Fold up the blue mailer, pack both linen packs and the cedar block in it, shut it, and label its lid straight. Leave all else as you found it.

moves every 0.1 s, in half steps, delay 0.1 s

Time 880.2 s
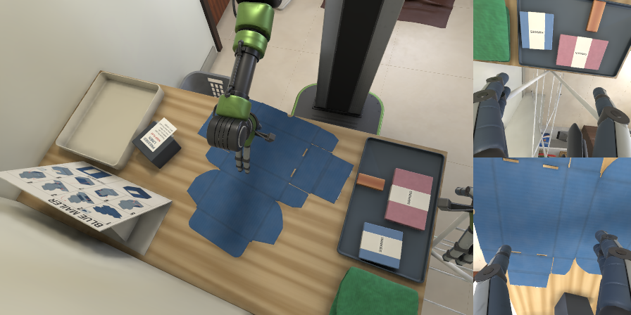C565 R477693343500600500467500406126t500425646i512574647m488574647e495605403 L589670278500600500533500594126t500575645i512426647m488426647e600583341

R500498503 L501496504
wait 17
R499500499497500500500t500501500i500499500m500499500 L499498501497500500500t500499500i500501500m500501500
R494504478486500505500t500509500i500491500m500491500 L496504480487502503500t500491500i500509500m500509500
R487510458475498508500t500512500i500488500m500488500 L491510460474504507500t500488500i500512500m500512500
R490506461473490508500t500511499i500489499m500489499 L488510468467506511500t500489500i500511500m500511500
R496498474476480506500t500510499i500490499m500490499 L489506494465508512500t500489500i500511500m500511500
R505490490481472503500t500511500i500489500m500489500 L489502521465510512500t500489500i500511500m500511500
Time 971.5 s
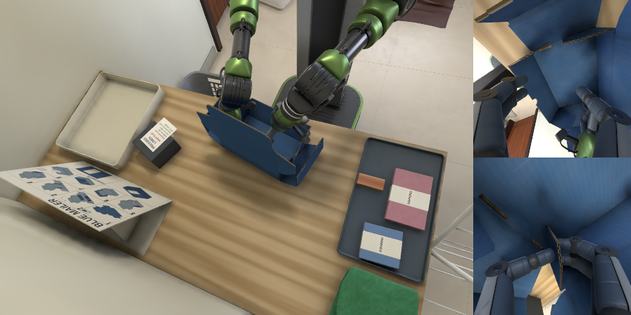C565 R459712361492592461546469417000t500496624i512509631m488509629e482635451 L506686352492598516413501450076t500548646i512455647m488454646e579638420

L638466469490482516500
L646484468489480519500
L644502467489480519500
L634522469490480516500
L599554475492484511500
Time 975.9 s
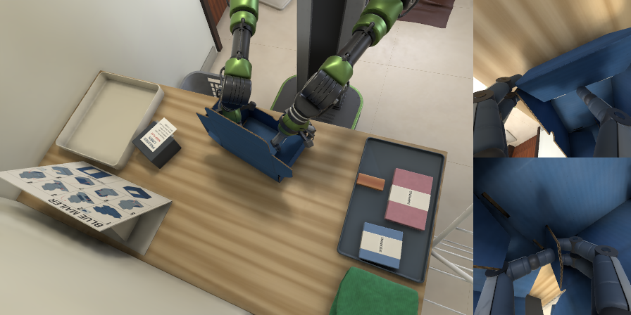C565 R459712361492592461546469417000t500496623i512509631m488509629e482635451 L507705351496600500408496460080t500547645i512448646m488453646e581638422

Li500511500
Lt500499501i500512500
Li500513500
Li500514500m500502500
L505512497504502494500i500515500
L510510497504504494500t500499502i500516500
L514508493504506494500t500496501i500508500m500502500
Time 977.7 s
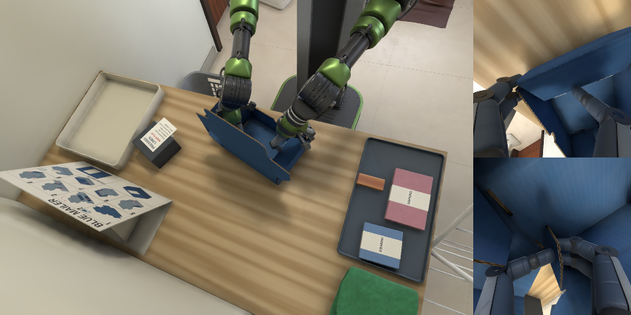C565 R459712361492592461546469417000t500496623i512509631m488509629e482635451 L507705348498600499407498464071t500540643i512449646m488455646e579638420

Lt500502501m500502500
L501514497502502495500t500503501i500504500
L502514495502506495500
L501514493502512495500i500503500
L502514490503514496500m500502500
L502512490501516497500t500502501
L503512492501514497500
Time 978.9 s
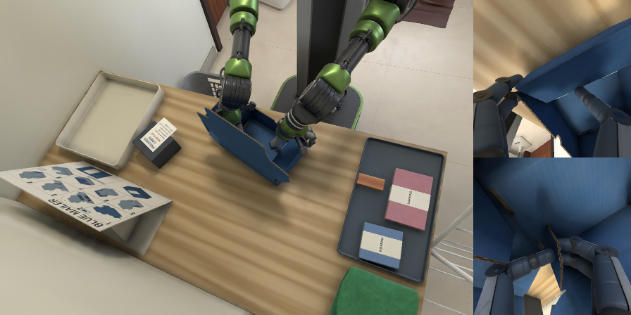C565 R459712361492592461546469417000t500496623i512509631m488509629e482635451 L507706347499600500403499475075t500544644i512448646m488456646e578638418

L503504496499506498500
L505504497500512500500
L505504496500516500500
L505504496502518499500
L502504495501516497500
L501504493501514497500
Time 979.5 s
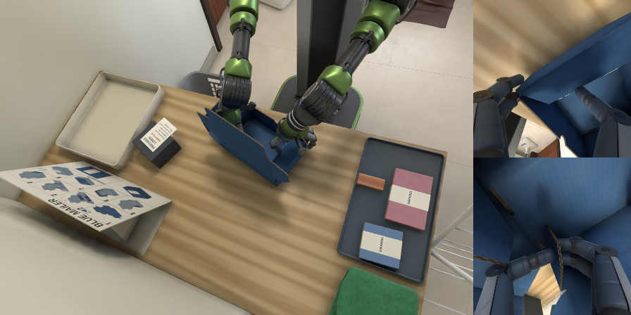C565 R459712361492592461546469417000t500496623i512509631m488509629e482635451 L508706347499600500402499482075t500545644i512450646m488456646e577638418

L501504493499510498500
hold
L501502497500504500500
hold
hold
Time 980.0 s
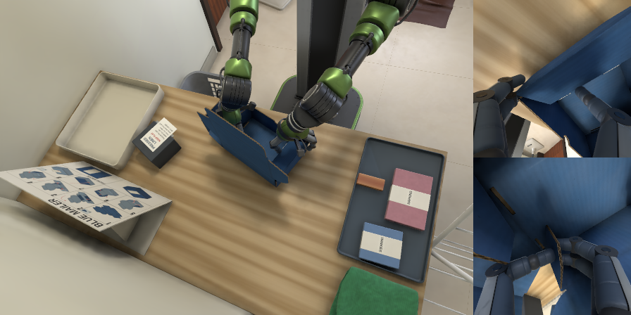C565 R459712361492592461546469417000t500496623i512509631m488509629e482635451 L508706346500600500401500487075t500545644i512451646m488455646e577637416

hold
L503504496t500495500i500503500m500504500
L503506496500498500500t500484498i500512500m500512499
L505510496t500472494i500521498m500522497
L504512498t500465490i500528497m500529495
L504516498
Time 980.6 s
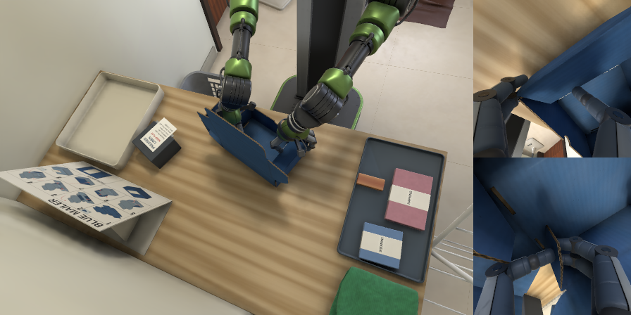C565 R459712361492592461546469417000t500496623i512509631m488509629e482635451 L508707346500600500401500487065t500540644i512456646m488458646e577637416

L504518498t500467486i500527496m500527492
L504522498
L504524498498498501500t500470487
L506524499
L511524499t500472490i500527496m500517496
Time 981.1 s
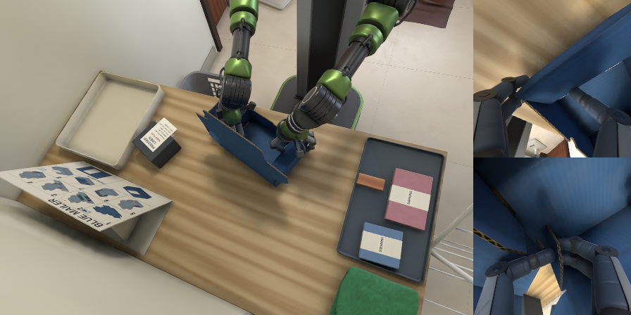C565 R459712361492592461546469417000t500496623i512509631m488509629e482635451 L508708346501600500401501490056t500535640i512457645m488466643e576637416

L513524500501496502500i500525497m500519496
L515524499501498502500
L518524500
L521524501502498499500
L521524501502498499500
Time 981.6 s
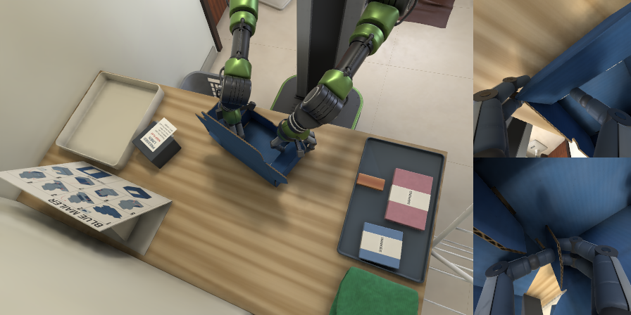C565 R459712361492592461546468417000t500496623i512509631m488509629e482635451 L509708346500600499400500491055t500536640i512460645m488468642e577637416

L522524500502500499500
L523524502
L525524501502502499500
L525524501t500469486i500522496m500515493
L526526503501504497500
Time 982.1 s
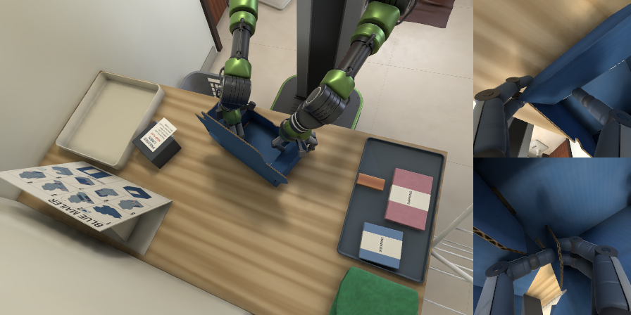C565 R459712361492592461547468417000t500496623i512509631m488510629e482635451 L510709347499600499400499493054t500540640i512465645m488472641e577638417

L528524502501504497500
L527522500501504497500t500467486i500519497m500512494
L527522500501504497500
L525520501
L525520501501502497500t500467487i500517496m500510495
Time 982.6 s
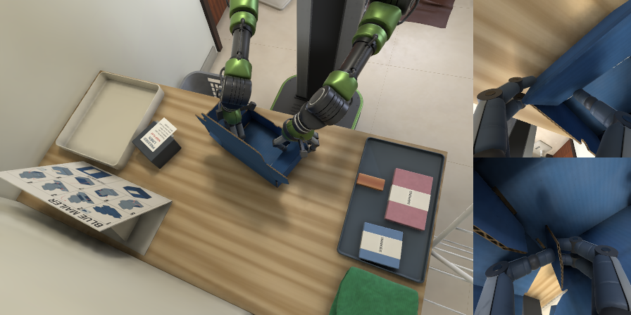C565 R459712361493592461547469417000t500496623i512509631m488510629e482635451 L511709347499600499400499496051t500541637i512468645m488476638e578638417

hold
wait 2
Lt500466486i500516496m500509495
hold
hold
Lt500463478i500517486m500511487
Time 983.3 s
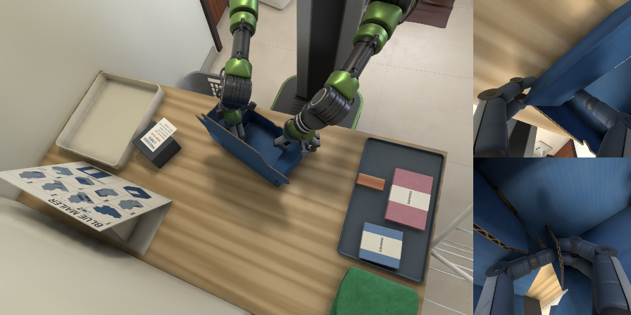C565 R460712361493592461547469418000t500496623i512509631m488510629e482635451 L512710347498600499400498496051t500542635i512470644m488477636e578638417

L516516501t500465479i500516486m500510487
L512512501503500496500t500469484i500513490m500508490
L505506502t500472488i500511494m500507494
L501504502t500474490i500510496m500507495
L498502501500500496500t500476491i500510496m500507496
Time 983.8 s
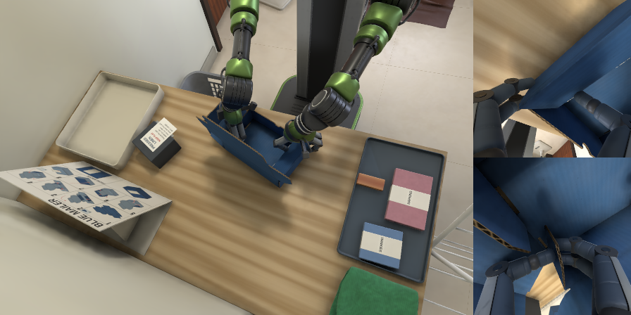C565 R460712361493592461547469418000t500497623i512509630m488511629e482635451 L512711347498600500400498496052t500540631i512467638m488473631e578638417

L496500500t500478492m500507496
L494498501501498497500t500480493i500511496
L489498501t500481494
L488498499
L489498501t500483495i500514496
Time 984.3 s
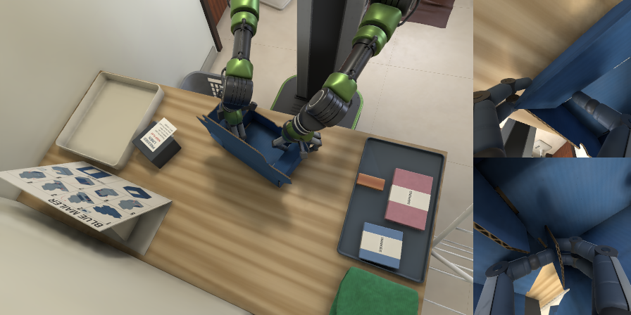C565 R460712361492592461547469418000t500497623i512509630m488511629e482635451 L511711347500600500400500495053t500537630i512463637m488469631e577637416

hold
L494500501t500485496
Li500514497
hold
Li500515497
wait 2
L495506503t500486495i500517495m500512495
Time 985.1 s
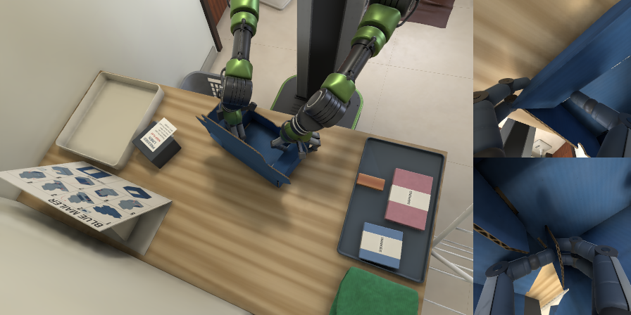C565 R460712360492592461547469417000t500497623i512509631m488511629e482635451 L510711346500600500400500495053t500535630i512461638m488468631e577637416

L495514503
L495518503
L497520504499498498500i500516496
L499524503
L501526502
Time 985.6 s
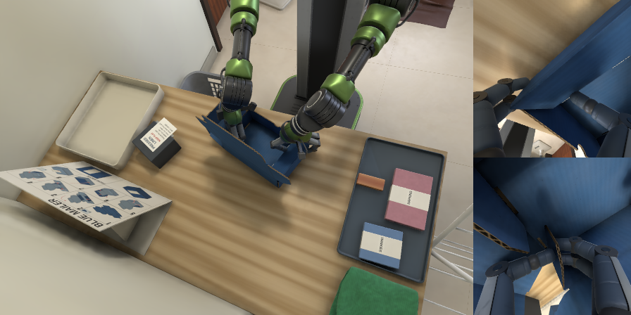C565 R460712360492592461547469417000t500496623i512509631m488511629e482635450 L510712346499600499400499495053t500534629i512460637m488467630e576637416

L503526501t500485495i500515498m500511498
hold
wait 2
L502512499502498499500t500493498i500508499m500506499
L501498497502494499500t500501500i500501500m500501500
L500486496502490499500t500502502i500499502m500499502
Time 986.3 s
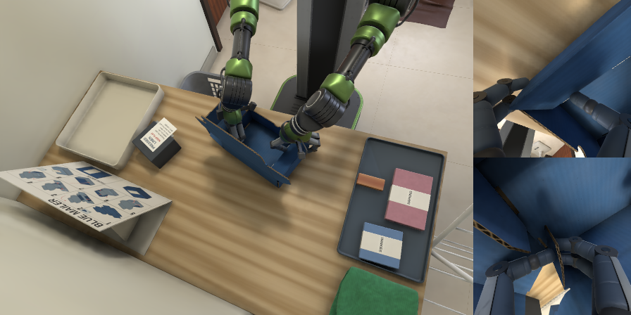C565 R460712361492592461547469418000t500496623i512509631m488511629e482635450 L510712346500600499400500495053t500534628i512460636m488467629e576637416

L497474495502484499500t500503505i500497505m500497505
L493468495500480500500t500503507i500497506m500496506
L489466496500480500500t500503509i500499507m500496508
L488472499500482500500t500504509i500499506m500496507
L489482501t500503507i500502505
